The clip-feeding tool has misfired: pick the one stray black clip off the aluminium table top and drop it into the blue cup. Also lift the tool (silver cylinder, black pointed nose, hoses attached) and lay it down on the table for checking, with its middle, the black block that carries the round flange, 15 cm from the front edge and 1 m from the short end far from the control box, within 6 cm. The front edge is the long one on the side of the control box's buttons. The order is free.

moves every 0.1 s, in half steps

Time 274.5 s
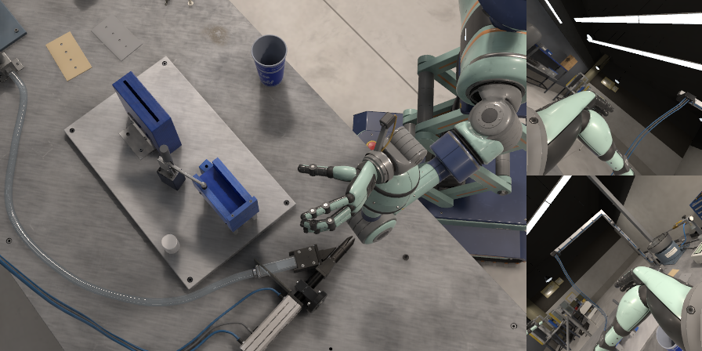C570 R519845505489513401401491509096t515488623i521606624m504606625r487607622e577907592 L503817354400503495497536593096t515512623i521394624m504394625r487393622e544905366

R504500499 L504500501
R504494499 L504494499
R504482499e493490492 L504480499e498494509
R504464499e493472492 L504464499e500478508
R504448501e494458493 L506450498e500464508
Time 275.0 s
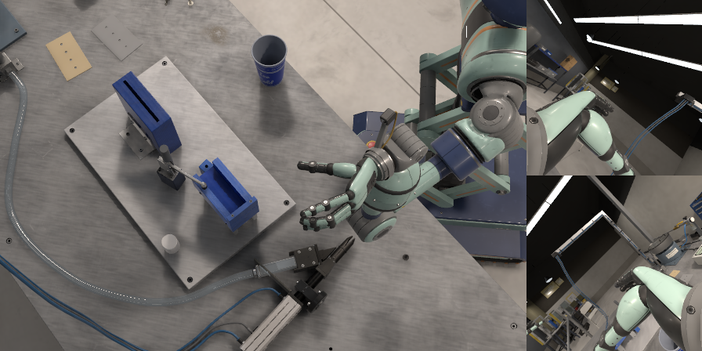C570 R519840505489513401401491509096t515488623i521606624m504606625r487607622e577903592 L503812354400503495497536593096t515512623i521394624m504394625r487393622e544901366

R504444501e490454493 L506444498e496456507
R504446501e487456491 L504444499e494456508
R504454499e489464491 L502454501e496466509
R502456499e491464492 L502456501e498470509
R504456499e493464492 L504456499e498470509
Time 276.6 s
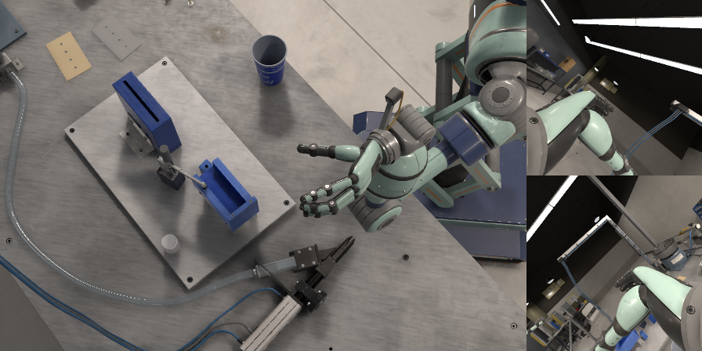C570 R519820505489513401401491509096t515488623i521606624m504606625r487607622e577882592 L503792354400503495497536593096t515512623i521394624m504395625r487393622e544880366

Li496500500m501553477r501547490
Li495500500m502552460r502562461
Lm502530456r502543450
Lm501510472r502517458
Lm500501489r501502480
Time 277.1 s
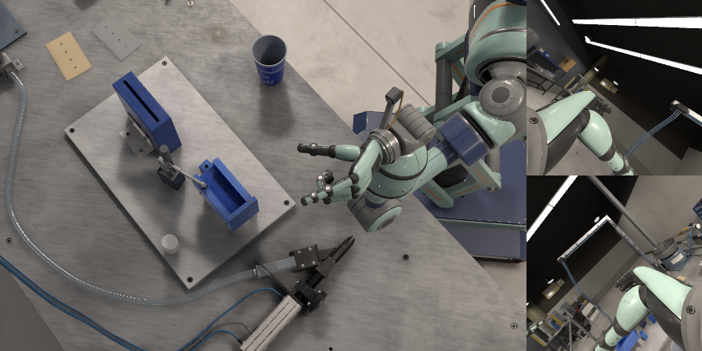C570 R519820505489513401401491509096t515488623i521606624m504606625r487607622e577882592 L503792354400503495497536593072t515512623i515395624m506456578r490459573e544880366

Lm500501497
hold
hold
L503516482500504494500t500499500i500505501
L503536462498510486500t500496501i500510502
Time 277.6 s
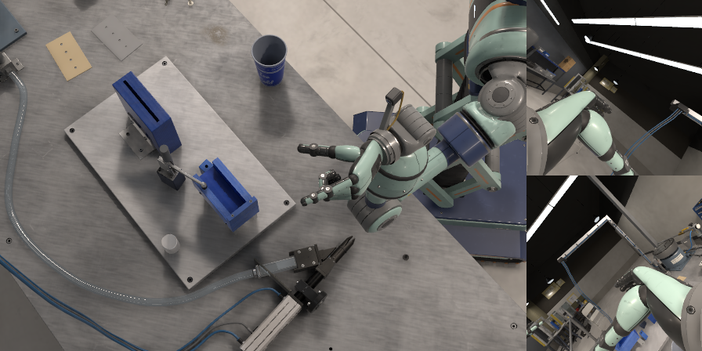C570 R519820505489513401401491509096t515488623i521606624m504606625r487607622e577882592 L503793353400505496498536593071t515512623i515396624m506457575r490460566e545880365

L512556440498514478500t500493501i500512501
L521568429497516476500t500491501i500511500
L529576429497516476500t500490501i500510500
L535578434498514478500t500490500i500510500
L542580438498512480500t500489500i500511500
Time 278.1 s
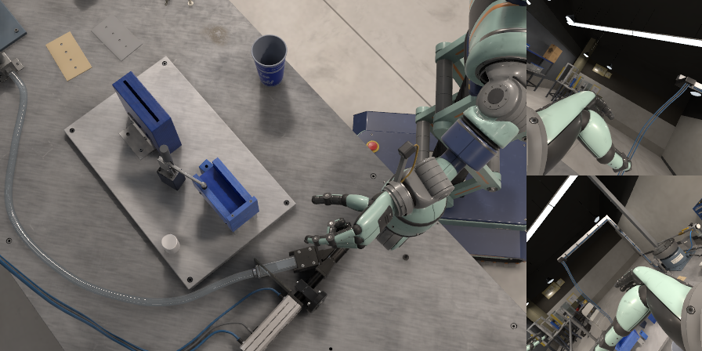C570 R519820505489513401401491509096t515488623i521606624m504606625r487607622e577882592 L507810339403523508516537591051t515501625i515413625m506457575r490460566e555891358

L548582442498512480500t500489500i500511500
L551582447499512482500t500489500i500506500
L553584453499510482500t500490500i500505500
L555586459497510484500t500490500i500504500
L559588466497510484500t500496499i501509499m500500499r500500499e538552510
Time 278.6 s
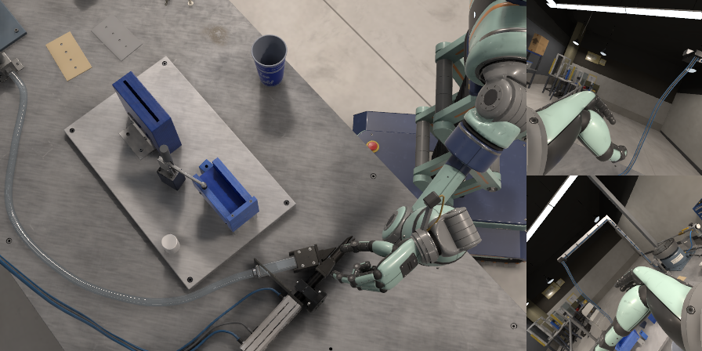C570 R519820505489513401401491509096t515488623i521606624m504606625r487607622e577882592 L520835324410540518533535588026t515483625i515426625m506457575r490460566e565903357

L559586472499510484500t500502500i500501500e562558499
L560586476499508484500t500501500i499500500e591564492
L563588481498508486500t500496500i500502500e607566496
L565588487498510486500t501484497i501514497m500500498r500500498e608562506
L565590494500510485500t500498500i500499500m500500501r500500501e603556516
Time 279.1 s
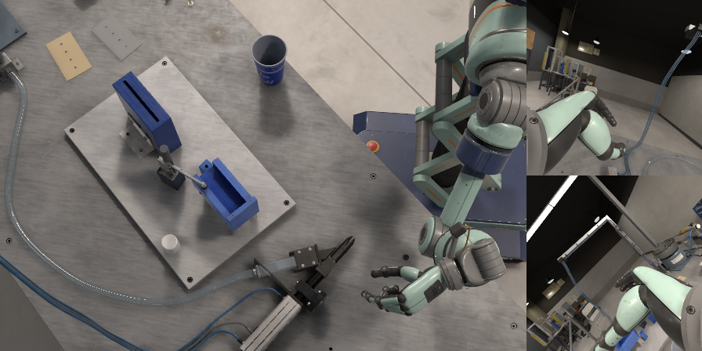C570 R519820505490513401401491509096t515488623i521606624m504606625r487607622e577882592 L536860319418552524545531584017t515477624i516433624m506457573r490460565e588918356

L562588499499510484500r500500501e591548526
L562590505497510484500t499506501e587546535
L561590509498510486500e585542540
L563588515500510485500e574538545
L562588519499510484500e581530547
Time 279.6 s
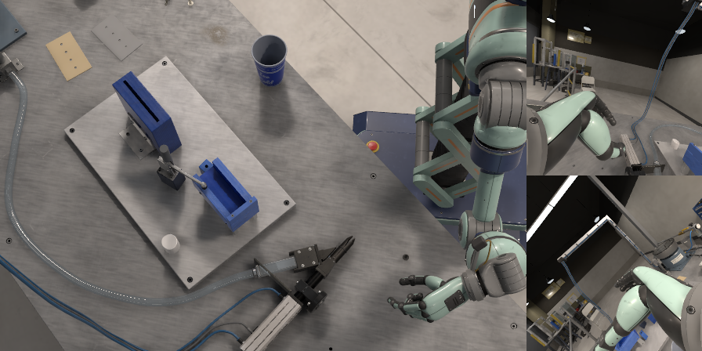C570 R519820505489513401401491509096t515488623i521606624m504606625r487607622e577882592 L552884321428563530556525579021t515479624i515428625m506457575r490460566e612930365

L559588524499510484500e576526553
L558588529499510484500
L558586533497512482500
L556584536497512482500e559514558
L553586539499512482500e572506560
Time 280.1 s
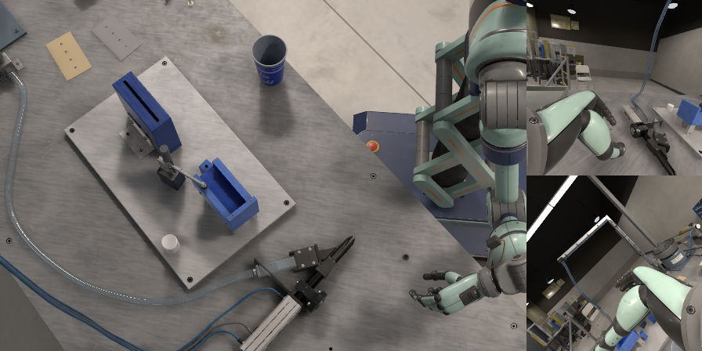C570 R519820505489513401401491509096t515488623i521606624m504606625r487607622e577882592 L567908329442574535566518573021t515479624i515428625m506457575r490460566e632936381

L548588542499512482500
L535592548498514480500
L521594552498514480500
L505588553498512480500
L494582552499512482500
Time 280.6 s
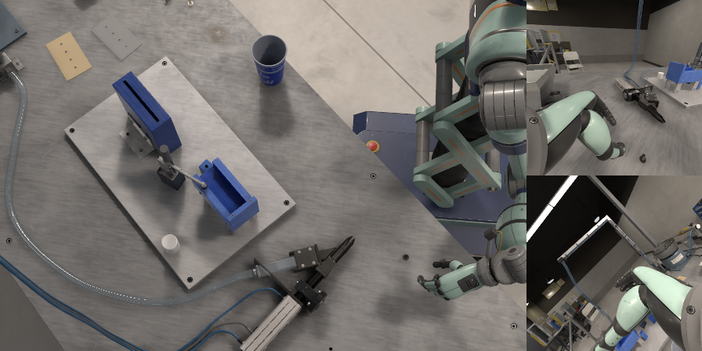C570 R519820505489513401401491509096t515488623i521606624m504606625r487607622e577882592 L575932342461583539576506564021t515479624i515428625m506457575r490460566e644937400

L491564542498510486500e506502534
L492544531499506490500e515496516
L496520516e509496502
L501506504
L502500499500500500500
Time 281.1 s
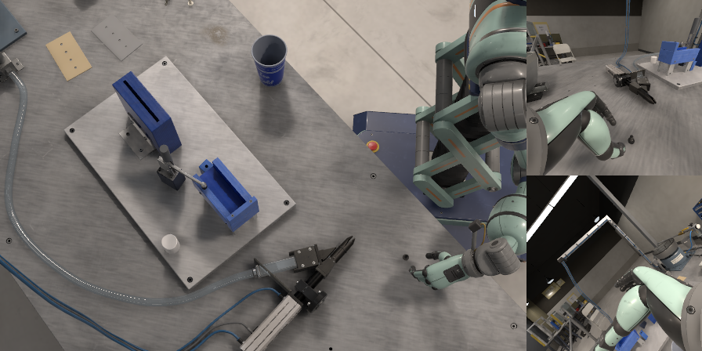C570 R519820505489513401401491509096t515488623i521606624m504606625r487607622e577882592 L573942349469586540580501560021t515479624i515428625m506457575r490460566e648936405

hold
L501502502t500498500i500501500
L494512508t500495500i500504500e499500496
L486524515e510496499
L481534520t500496500i500504500e513494502
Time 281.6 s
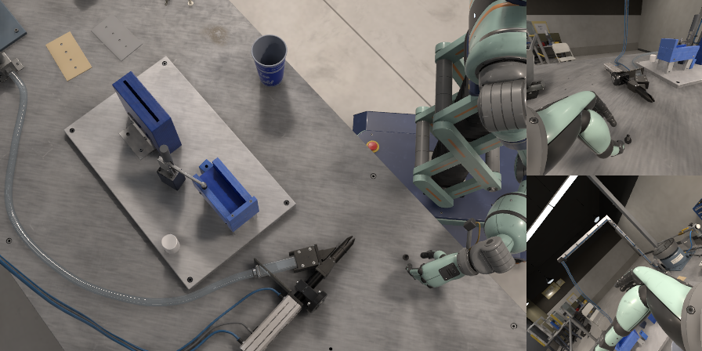C570 R519820505489513401401491509096t515488623i521606624m504606625r487607622e577882592 L571945351470586540580500560016t515475624i515431625m506457575r490460566e650935406

L479536521500500500500t500501500i499500500e509496504
L484532517t500497500i500503500m500500498r500500498e504496501
R504498499 L491524511t500501500i500501500m500499500r500500501e500498500
L494518508t500499500r500500501e499500496
L498516507t500497499i500504499m500500499r500500499e498500494
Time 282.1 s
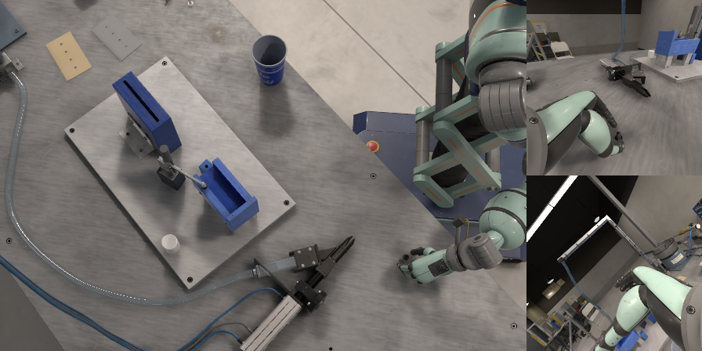C570 R519820505489513401401491509096t515488623i521606624m504606625r487607622e577882592 L567952355470587540580500560014t515473624i515433625m506456574r490460566e655933408

L501510504t500501500i499500500m500500501r500500499e496504493
Lt500497500i500503500m500500499r500500499
Lt500498500i500502500m500500497r500500498
Lt500497500r500500497
Lt500501500i499500500m500500502r500500501
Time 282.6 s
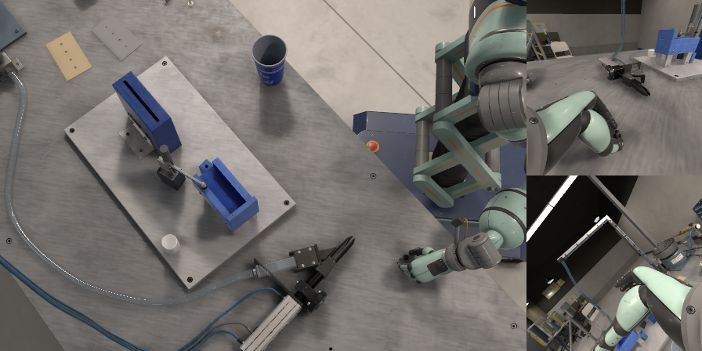C570 R519820505489513401401491509096t515488623i521606624m504606625r487607622e577882592 L566954355470587540580500560009t515470624i515436625m506456571r490460563e656932408

Li500498501m500500502r500500503
L504500499m500500502
L506500498i500499500m500500501
hold
hold
hold
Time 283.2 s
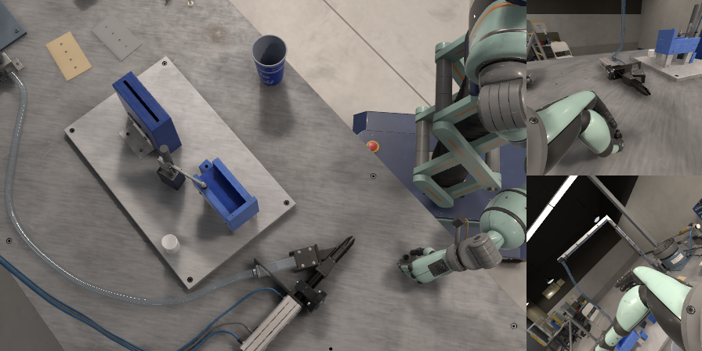C570 R519820505489513401401491509096t515488623i521606624m504606625r487607622e577882592 L567954355470587540580500560011t515472624i515434625m506457574r490460566e656932408

L501498502e492502488
Le497500484
L501498502
hold
hold
hold
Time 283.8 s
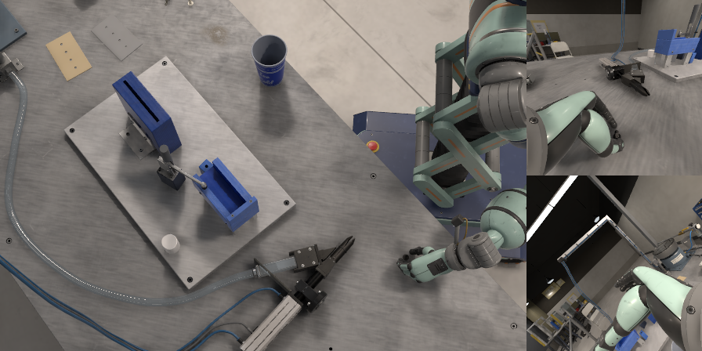C570 R519820505489513401401491509096t515488623i521606624m504606625r487607622e577882592 L566953356470587540580500560011t515472624i515434625m506457574r490460566e658931407

Lt500498500i500503500
Lt500496500i500505500
hold
Lt500497501i501505500
Lt500497500i501505500
Lt500497500i501505500
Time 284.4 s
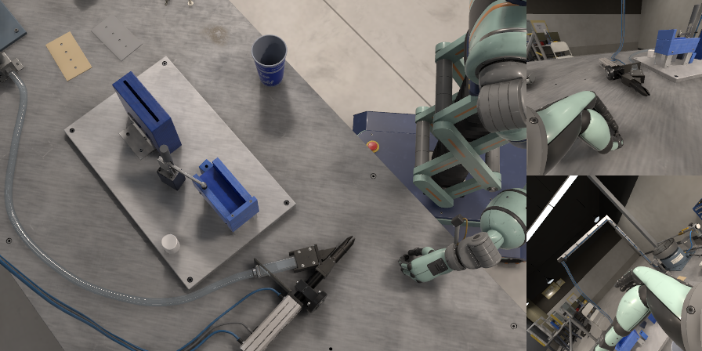C570 R519820505489513401401491509096t515488623i521606624m504606625r487607622e577882592 L566953356470586540580500560003t515467624i516441626m506457574r490460566e658931407

Lt500495500i500505500
Li500505500
Lt500496500i501505500
Lt500498499i501503499r500500499
Li500503498m500500498r500500498
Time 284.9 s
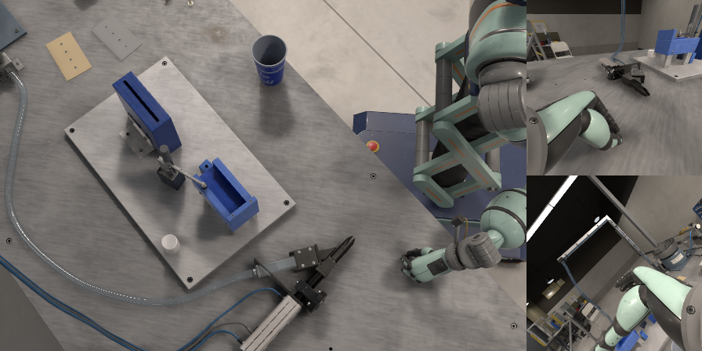C570 R519820505489513401401491509096t515488623i521606624m504606625r487607622e577882592 L566953356470586540580500560000t515464625i517445626m506457574r490460566e658931407

Li500502498
Li500500499m500500498r500500498
Li500499499m500500498
hold
L501492498e494500481
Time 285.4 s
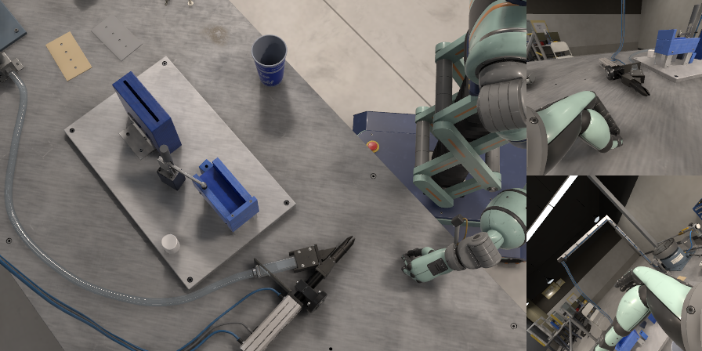C570 R519820505489513401401491509096t515488623i521606624m504606625r487607622e577882592 L566953356470586540580500560000t515467625i517448626m506456571r490460563e658931407

L501478496e508490462
L496456493e508490448
L488436493
L471424500
L447422511
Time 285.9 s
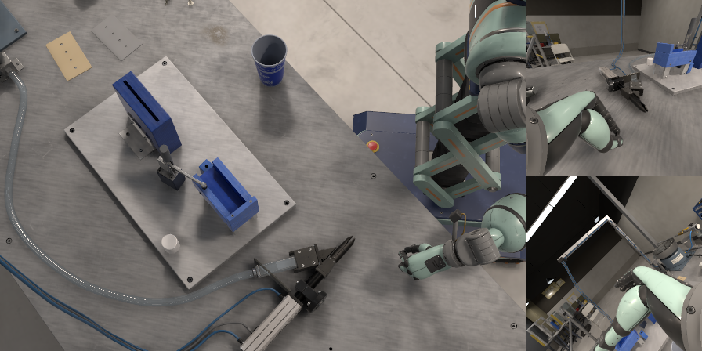C570 R519820505489513401401491509096t515488623i521606624m504606625r487607622e577882592 L561939355470587540580500560000t515467625i517448626m506456571r490460563e660928397

L427432521
L415448529e427508409
L410458533500502500500e419504407
L411464537500506500500
L409464539501508502500
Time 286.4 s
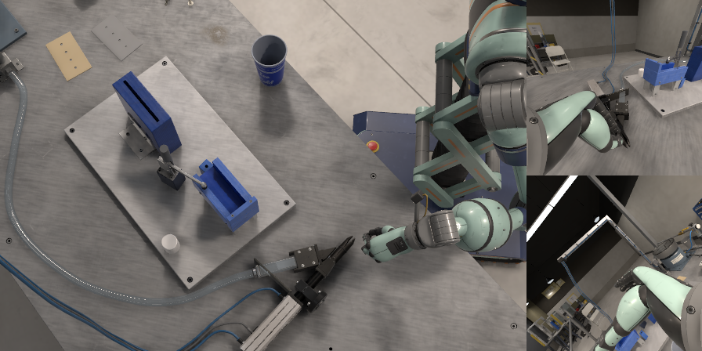C570 R519820505489513401401491509096t515488623i521606624m504606625r487607622e577882592 L541927362471587540581500559000t515467625i517448626m506456571r490460563e644930377

L409464545501510502500
L415466552502510499500
L421468558502510499500
L428468567501510502500
L435470575501510502500
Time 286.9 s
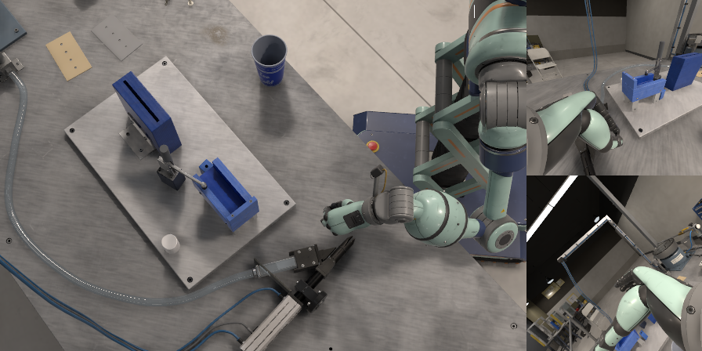C570 R519820505489513401401491509096t515488623i521606624m504606625r487607622e577882592 L516918379474586544586500551000t515467625i517448626m506456571r490460563e618930366

L441472582501512502500
L446474587502512501500
L454474593502510501500
L461476595500510500500
L468478597500510500500e405496540
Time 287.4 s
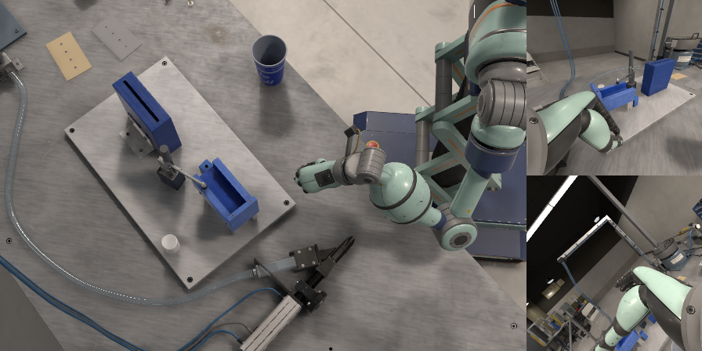C570 R519820505489513401401491510096t515488623i521606624m504606625r487607622e577882592 L503912403479586546591500542000t515467625i517448626m506456571r490460563e595929367

L471480600502510501500
L474482603502510501500
L476482603502510501500
L478482602502512501500
L476482605501512502500
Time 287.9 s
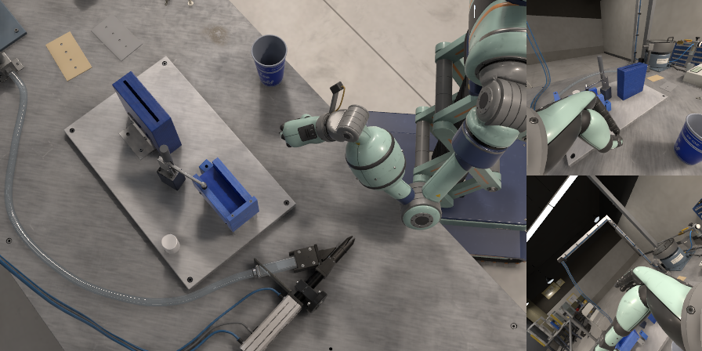C570 R519820505489513401401491509096t515488623i521606624m504606625r487607622e577882592 L496907431483585549594500533000t515467625i517448626m506456571r490460563e576928380

L476484603500510500500
L476488605502510499500
L478494602502510501500
L478498602502510501500
L478502604502510501500e460482564
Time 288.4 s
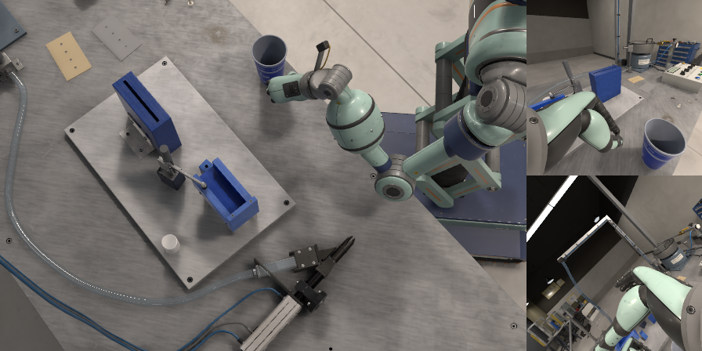C570 R519820505489513401401491509096t515488623i521606624m504606625r487607622e577882592 L489905458488585551597499524000t515467625i517448626m506456571r490460563e563925398

L478508602501510502500e454470536
L477512600501510502500e451460517
L477516594502508499500e453458516
L482516580e461464522
L488514560e471474521
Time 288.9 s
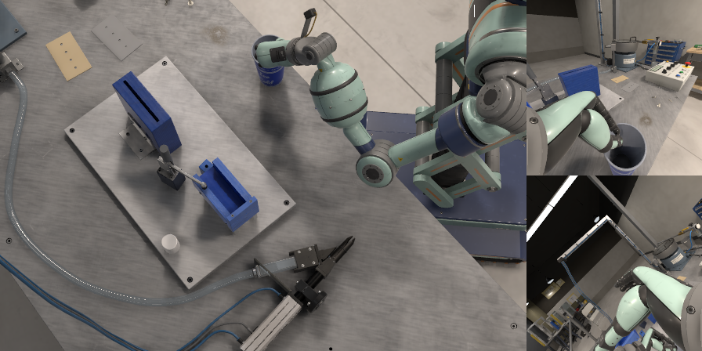C570 R519820505489513401401491509096t515488623i521606624m504606625r487607622e577881592 L483910483491585552598499518000t515467625i517448626m506456571r490460563e552917404

L496508535e481482512
L500502513
L502498499
hold
hold
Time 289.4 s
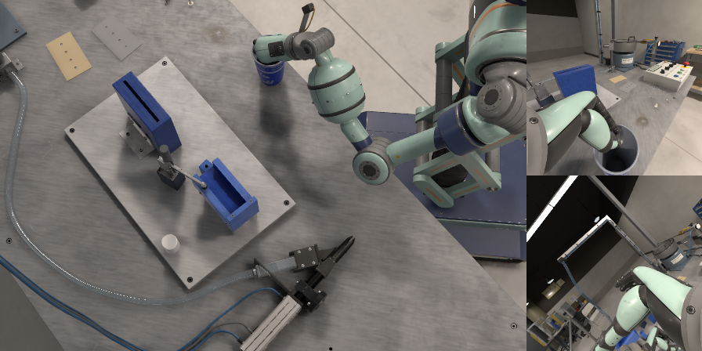C570 R519820505489513401401491509096t515488623i521606624m504606625r487607622e577882592 L483910486491585552598499518000t515467625i517448626m506456571r490460563e550915405

Lt501497499i500496500r500500499
Lt501507501i499485502m499501511r500501504
Lt500522502i500463502m498492533r499500525
Lt500539500i501458501m498463551r498477552
Lt500535498i504460496m498441541r497442552
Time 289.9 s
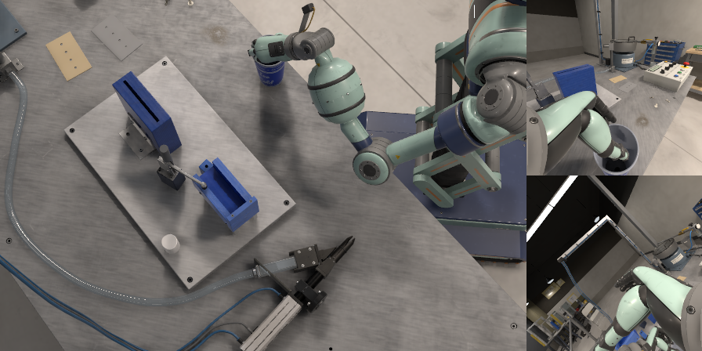C570 R519820505489513401401491509096t515488623i521606624m504606625r487607622e577882592 L483910486491585552598499518055t515495627i517413628m504437617r489451605e551915405

Li505476496m500452519r499441531
Lt500511497i503486496r500461507
Lm500488499r500482498
Lr500490498
Lt500498501i500499500m500499500r500497499
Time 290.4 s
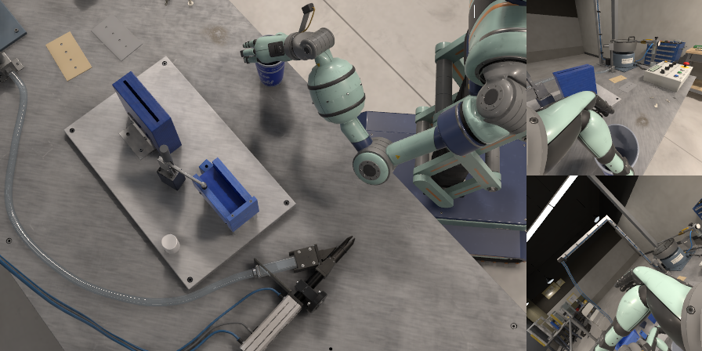C570 R519820505489513401401491509096t515488623i521606624m504606625r487607622e577882592 L483910486491585552598499518096t515512623i521398626m504395625r488394622e551915405

L508498485500494500500t500498501m500502500r500501500
L517498464499486496500
L524500439498476492500
L530500418497468490500
L534502409497464490500
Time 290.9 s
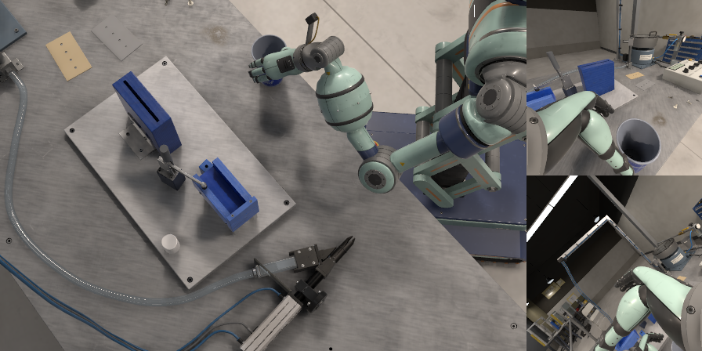C570 R519820505489513401401491509096t515488623i521606624m504606625r487607622e577882592 L486911474486586550594495533096t515509624i521397625m504397625r488396622e554918401

L535502406497462488500
L533502407497462488500e511504468
L534500409497464488500
L531500414497466490500
L525500428498472492500e498482457
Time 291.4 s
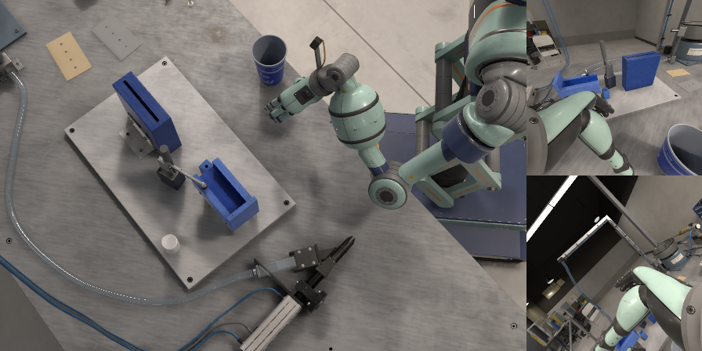C570 R519820505489513401401491509096t515488623i521606624m504606625r487607622e577882592 L494911448478588543576487564096t515509624i521397625m504397625r488396622e559921392

L522498439498476492500e476438411
L524498433497474490500e467400380
L527500415497466488500e477384378
L533500405497462488500e491388392
L534498403499462488500e505400409
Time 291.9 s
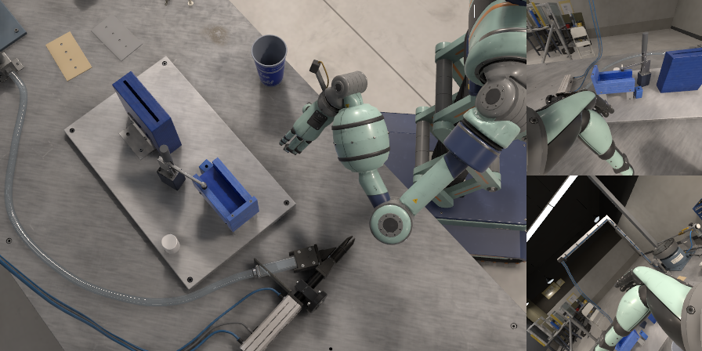C570 R519820505489513401401491509096t515488623i521606624m504606625r487607622e577881592 L501912427475591534553484583096t515509624i521397625m504397625r488396622e556898363

L535500406499462488500e515416425
L533500407499462488500e522430439
L531498408499464488500e527440448
L533500405497464488500e530446454
L533500405497462488500e532458461
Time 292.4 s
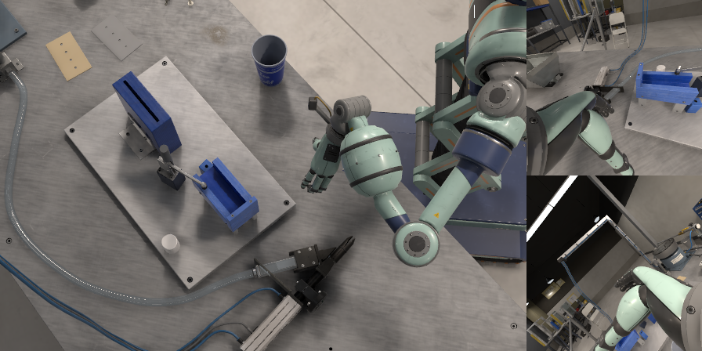C570 R519820505489513401401491509096t515488623i521606624m504606625r487607622e577882592 L509913402474594524521481596096t515509624i521397625m504397625r488396622e564879344

L531500408499462488500e532462468
L531502408499464488500e535470471
L529502408497464488500e533478476
L527504407497464488500
L523508406497462490500
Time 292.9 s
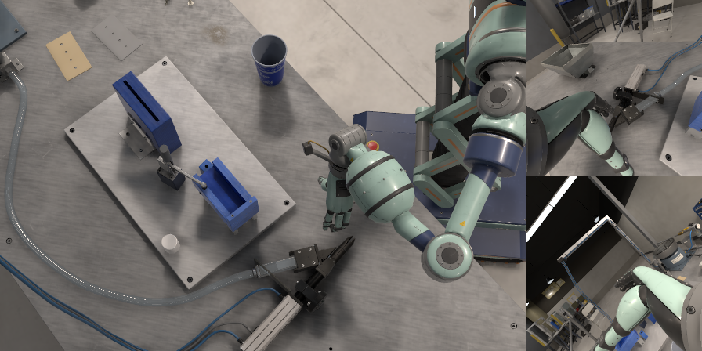C570 R519820505489513401401491509096t515488623i521606624m504606625r487607622e577882592 L516914377478596514486482597096t515509624i521397625m504397625r488396622e578869334

L516514406499462490500
L510518405499464488500
L501524404497464488500
L494530408497462490500
L483536413497462490500
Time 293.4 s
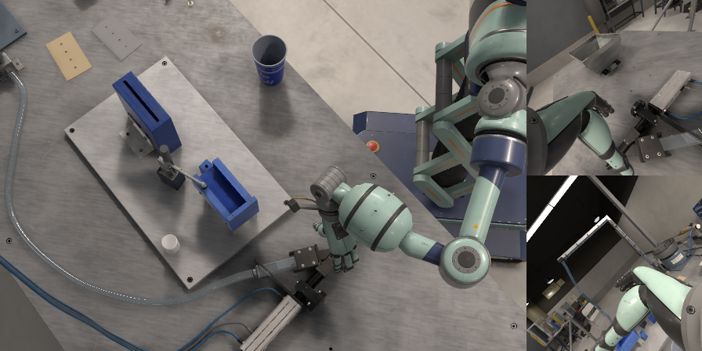C570 R519820505489513401401491509096t515488623i521606624m504606625r487607622e577882592 L516921352484598506452487587096t515509624i521397625m504397625r488396622e585866331

L474542418497464490500
L465548425498470492500
L458552433498482494500
L459548445498492499500
L467538460e450524529
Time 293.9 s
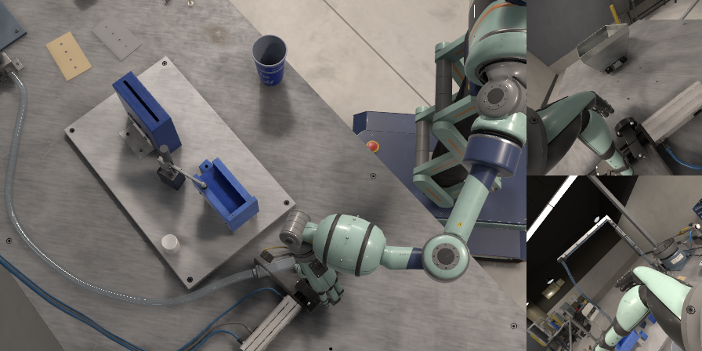C570 R519820505489513401401491509096t515488623i521606624m504606625r487607622e577882592 L505934334489599502435491576096t515509624i521397625m504397625r488396622e578873335

L481524476e459518524
hold
hold
hold
L504498499
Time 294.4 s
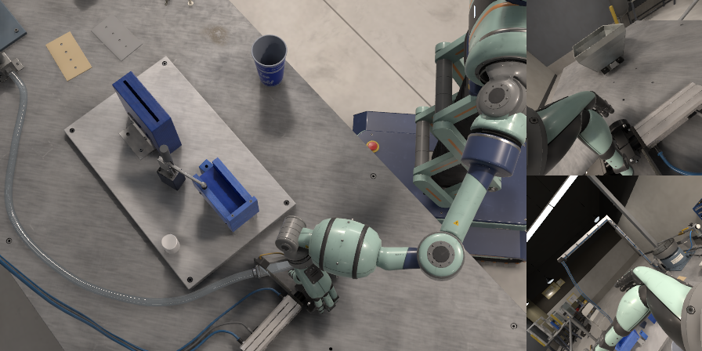C570 R519820505489513401401491509096t515488623i521606624m504606625r487607622e577882592 L503936332489599502436491576096t515509624i521397625m504397625r488396622e576873336

L504506499497500505500
L504520501492500515500
L507532504488502524500
L509536504486502529500
L509534502487500527500
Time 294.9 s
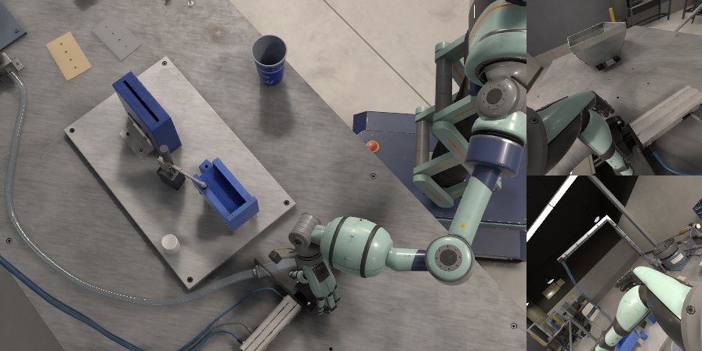C570 R519820505489513401401491509096t515488623i521606624m504606625r487607622e577882592 L503942332472596493439487578096t515509624i521397625m504397625r488396622e580873334

L507534502488500524500
L504532501490502522500
L504528501494502514500
L504518501
hold
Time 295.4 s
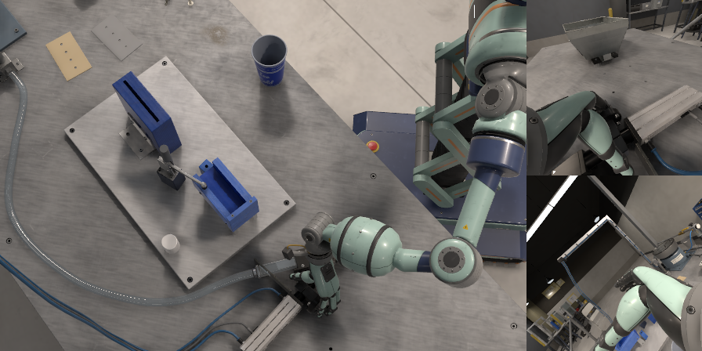C570 R519820505489513401401491509096t515488623i521606624m504606625r487607622e577882592 L503949333460591488441484579096t515509624i521397625m504397625r488396622e583874333

hold
hold
hold
hold
L502498499
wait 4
Le486534515
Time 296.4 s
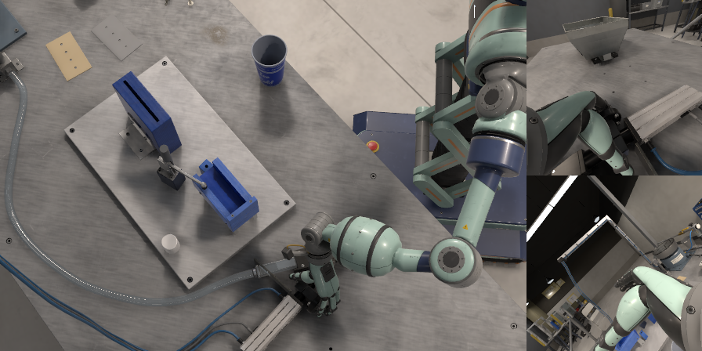C570 R519820505489513401401491509096t515488623i521606624m504606625r487607622e577882592 L503949333460591489441484579096t515509624i521397625m504397625r488396622e583875333

L502498499e490544515
Le492550517
Le495554518
Le496560522
Le497562524
